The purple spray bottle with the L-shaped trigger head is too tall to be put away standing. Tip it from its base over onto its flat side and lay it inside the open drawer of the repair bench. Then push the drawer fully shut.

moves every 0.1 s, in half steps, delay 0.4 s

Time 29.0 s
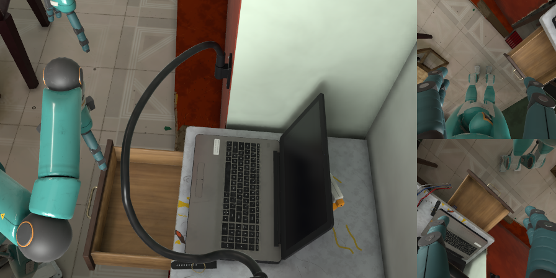C556 R433746409500600501433500575126t500425646i512574647m488574647e431715338 L412741492500600500567500426126t500575645i512426647m488426647e351696533

hold
R500504500 L500504500
R500512500e507518504 L502514500e507524505
R502524500500500502500e513538507 L502526502e512544511
R502532502e515548509 L502534502500500502500e514554511
R500540500e513552507 L500538500e514556511
R500548500e509552504 L500546500e512558513
R500546500e507550504 L500546500e510556510
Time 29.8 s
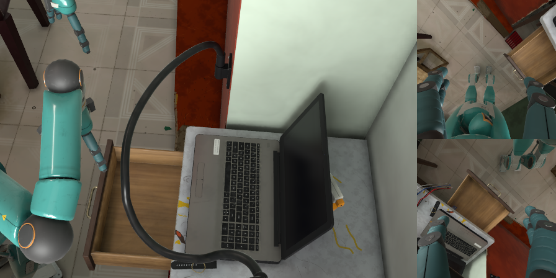C556 R433748409500600501433500575126t500425646i512574647m488574647e431716338 L412743492500600500567500426126t500575645i512426647m488426647e352698533

R500540500e509550506 L500540500e509552508
R500536500e511548506 L500536500e509548506
R500534500e509544506 L500534500e507544505
R500538500e507544505 L500538500e507546505
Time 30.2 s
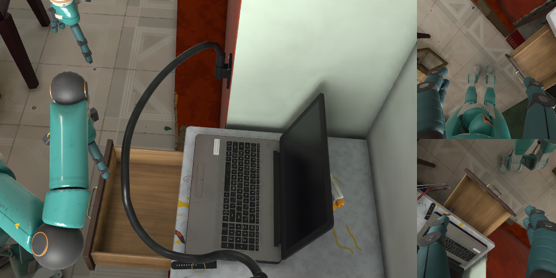C556 R433758409500600500433500575126t500425646i512574647m488574647e434727339 L412753492500600500567500426126t500575645i512426647m488426647e355711536

R500540500e507548505 L500540500e509550508
R500542500e509548504 L500540500e509550508
R500534500e507540505 L500532500e507540505
R500534500e505538505 L500534500e505540505
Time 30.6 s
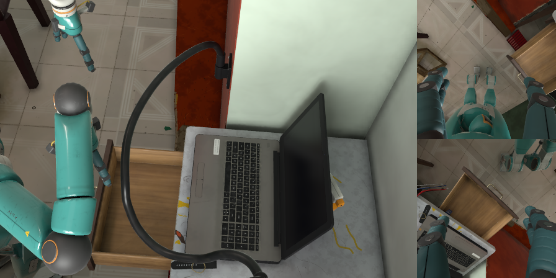C556 R433766409500600500433500575126t500425646i512574647m488574647e436738340 L412761492500600500567500426126t500575645i512426647m488426647e357722538

R500536500e507544505 L500538500e507544505
R500540500e509548506 L500540500e509548506
R502538500e509546506 L500536500e509544506
R500536500e507542505 L500536500e507542505
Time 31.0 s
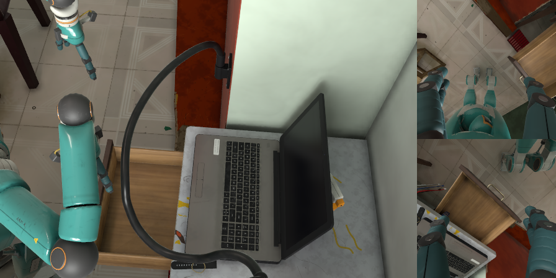C556 R433774409500600500433500575126t500425646i512574647m488574647e438748341 L413769492500600500567500426126t500575645i512426647m488426647e359732539

R500540500e505544503 L500540498e509546506
R500542500e505544503 L500540500e511550508
R500532502e504534503 L500532500e509542506
R500534500e502534502 L500534500e509542506
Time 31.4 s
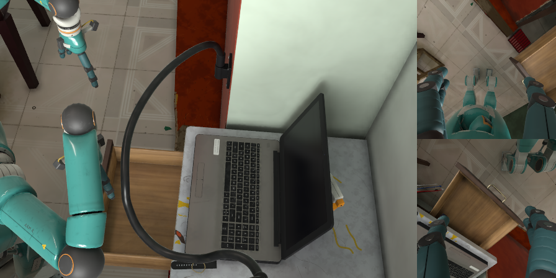C556 R433783409500600500433500575126t500425646i512574647m488574647e439758342 L412778492500600500567500426126t500575645i512426647m488426647e361742540

R500534500e502536500 L500534500e509544506
R500536500e500536500 L500538500e511548506
R500536500e502540500 L498536500e513550507
R500530500e505540505 L498530498e513546505
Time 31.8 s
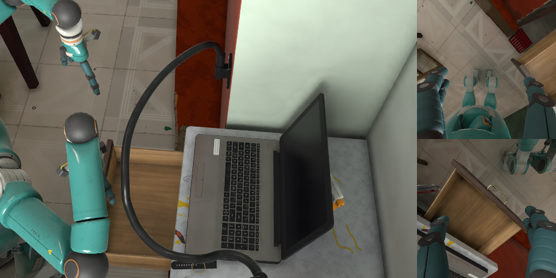C556 R433791409500600500433500575126t500425646i512574647m488574647e440767342 L413786492500600500567500426126t500575645i512426647m488426647e363752542

R498522498e505532505 L500520498500500498500e512536502
R498510498500500498500 Le508520500
L498500500
hold
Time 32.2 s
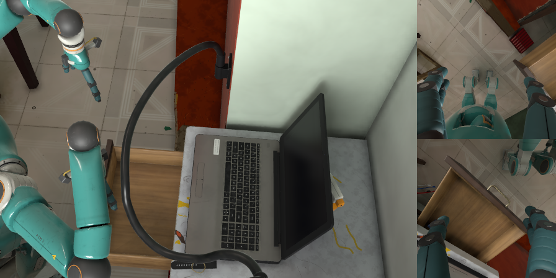C556 R433799409500600501433499575126t500425646i512574647m488574647e441775342 L412794492500600500567500426126t500575645i512426647m488426647e365762543

hold
hold
hold
hold
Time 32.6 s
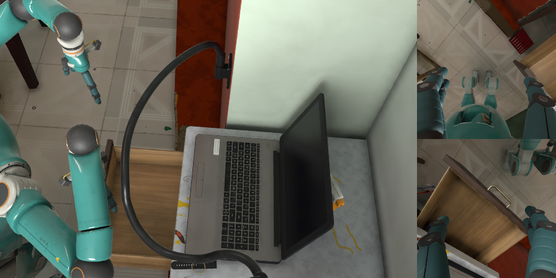C556 R433801408501600501433500575126t500425646i512574647m488574647e441780343 L412795492501600500567500426126t500575645i512426647m488426647e367767543

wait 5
Rt500506503i500497501m500497501
Rt500528509i500484506m500484506
Rt500562509i500462510m500462510
Rt500587495i500450509m500450509
Rt500586478i500454504m500454504
Rt500556477
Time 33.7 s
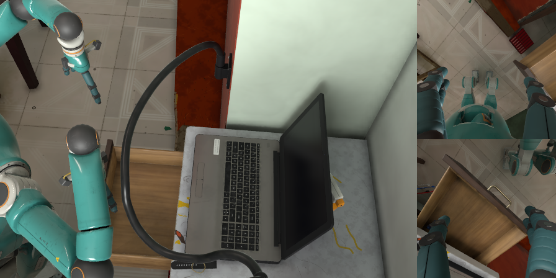C556 R433801409501600501433500575126t500428647i512572647m488572647e441780343 L412795492501600500567500426126t500575645i512426647m488426647e367767543

Rt500527484
Rt500510494i500491498m500491498
Rt500505496i500482491m500482491
Rt500493500i500481475m500482476
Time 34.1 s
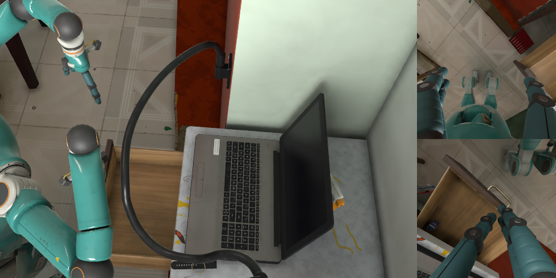C556 R433801409501600501433500575000t500521644i512524657m488524657e441780343 L412795492501600500567500426126t500575645i512426647m488426647e367767543

Rt500483502i500486458m500486458
Rt500481501i500494457m500494457
Rt500479505i500500470m500499470
Rt500479510i500498483m500497483
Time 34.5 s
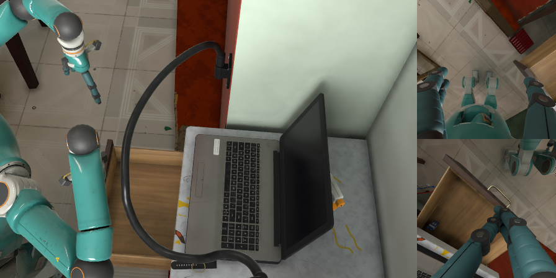C556 R433801409501600501433500575000t500519644i512517652m488517652e441780343 L412795492501600500567500426126t500575645i512426647m488426647e367767543

Ri500498489m500498489
Rt500476516i500498490m500498490
R507506504504496499500t500476517i500499490
R520514512511492494500t500475518m500499490
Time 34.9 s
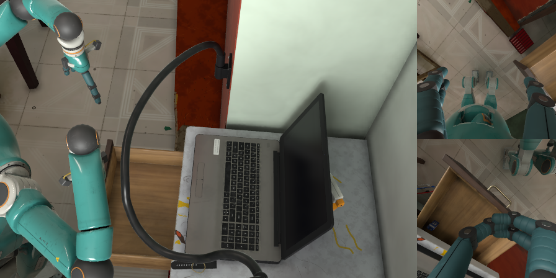C556 R433801409501600501433500575000t500525626i512516623m488516623e441780343 L412795492501600500567500426126t500575645i512426647m488426647e367767543

R533520517519488487500t500475519i500499491m500499491e480518476
R543522519522484484500t500474520e477526471
R547520520524480482500t500476518i500500491m500499491e475532471
R549516518524480480500t500477518m500500491e473532472
R552514516523480478500
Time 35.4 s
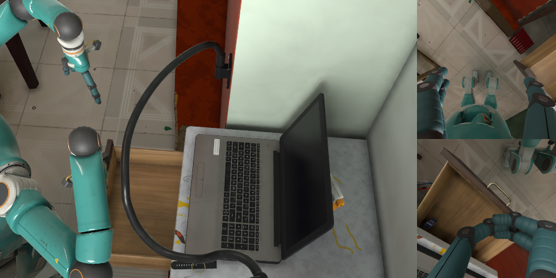C556 R435802410502600505431498573000t500525625i512516621m488516621e441781342 L412795492501600500567500426126t500575645i512426647m488426647e367767543

R552512514523480476500i500500491m500500491
R551510512521480476500i500501491m500501491
R549506512519480475500t500471521
R547504511520482473500t500473520i500501492m500501492
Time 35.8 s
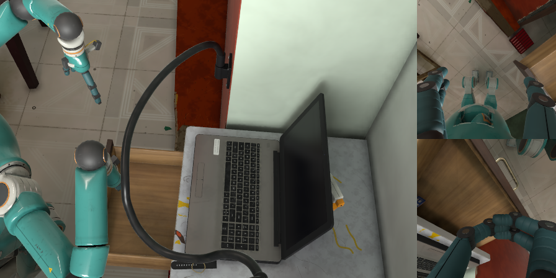C556 R446807414513596523422496562000t500526624i512516621m488517621e435788336 L412796492501600500567500426126t500575645i512426647m488426647e367767543

R545504511520482473500t500475519i500501492m500501492
R543502511518482473500t500470522
R541500510516484471500t500471522
R539496510516486469500t500474520i500501492m500501492
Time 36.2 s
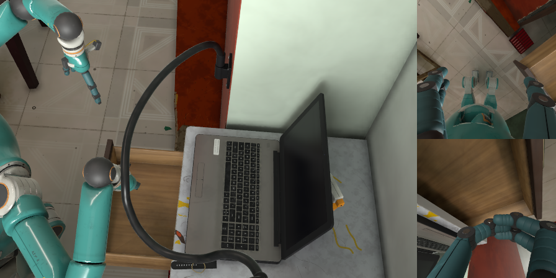C556 R457809418525588540413502549000t500526623i512517620m488518620e430796331 L412795492501600500567500426126t500575645i512426647m488426647e367767543

R539492510515486468500t500476520
R539490508515486468500t500470522e482536498
R539486508515488468500t500473521e480534496
R541482508513490468500t500475520i500502492e489532502
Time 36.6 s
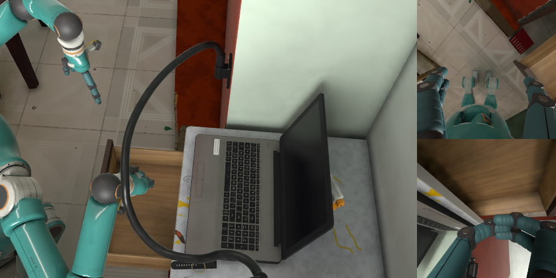C556 R468809420536575556409515538000t500526622i512518620m488518620e425806328 L412795492501600500567500426126t500575645i512426647m488426647e367767543

R545480511511490467500t500470523
R549476512511490465500t500471523i500501492
R550472514511492465500t500474520m500501492
R554468515511494465500t500470523
